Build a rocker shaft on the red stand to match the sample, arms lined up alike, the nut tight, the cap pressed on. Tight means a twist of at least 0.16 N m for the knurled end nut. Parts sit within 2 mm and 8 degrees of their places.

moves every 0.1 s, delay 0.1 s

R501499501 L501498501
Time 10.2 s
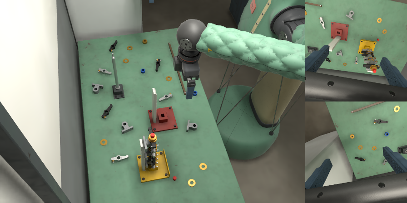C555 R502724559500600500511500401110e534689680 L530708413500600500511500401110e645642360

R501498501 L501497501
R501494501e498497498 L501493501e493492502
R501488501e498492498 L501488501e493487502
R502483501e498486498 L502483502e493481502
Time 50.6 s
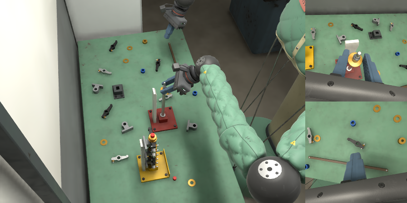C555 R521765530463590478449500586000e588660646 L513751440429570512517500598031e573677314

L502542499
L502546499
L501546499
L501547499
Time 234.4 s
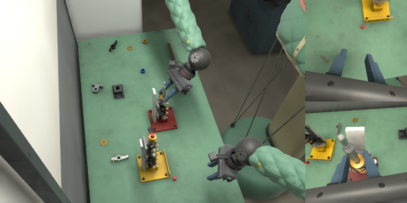C555 R513762438435570469457500590031e523678570 L553765357459591507517500599040e650654272

hold
hold
hold
R507491505
R514485509
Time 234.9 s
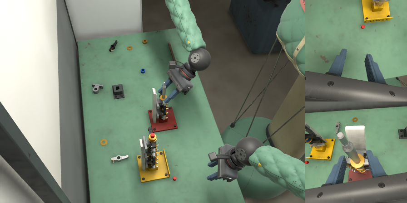C555 R513762438435570470457500590044e523678570 L553765357459591507517500599040e650654272

R516485513
R515492518500502500500
R512501532500503500500
R508511546500504500495
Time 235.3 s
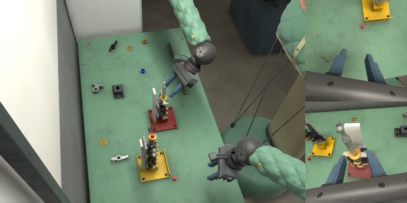C555 R520757444435570471459500591044e525677577 L553765357459591507517500599040e650654272

R502520556499505500500e523507545
R495525559500506500500e525506545
R488528559500506500500e526503544
R483529555500505500500
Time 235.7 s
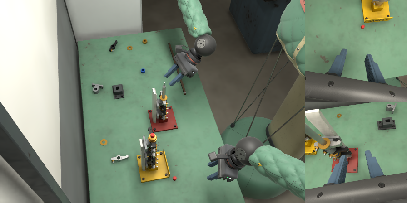C555 R519766467433570475466500594039e536679597 L553765357459591507517500599040e650654272

R478530553500505500500
R474531552500506500500
R471531550500506501500e520502526
R468531548500505501500e516501519
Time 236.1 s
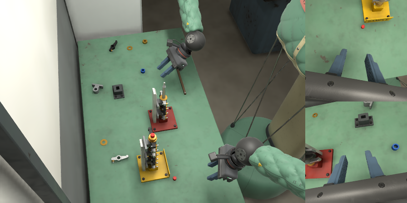C555 R510779489431570481473500596039e547680611 L553765357459591507517500599040e650654272

R466533546500505500500e513502515
R466532542500504500500e509505508
R471528534500504500500
R476523526500503500500
